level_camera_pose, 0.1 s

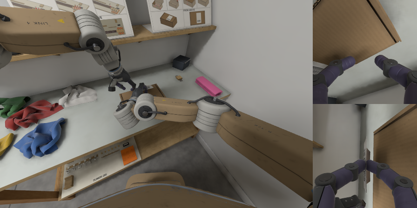R -56 362 415, 17 32 93, 15 93 -35, 0, tips 0 -6 146, 0 7 146. L -153 366 428, 7 94 33, -98 0 19, 28, tips 0 22 146, 0 -22 147. Base. Head -3 49. Camera 1312, 0 76 66, 100 0 0
R486590354517532593515593465000t500500500i500500500 L462592357507594533402500519028t500500500i500500500 B500500500 E500500

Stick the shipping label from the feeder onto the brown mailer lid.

R487593353t500504498i500489494 L462592357507594533402500520027
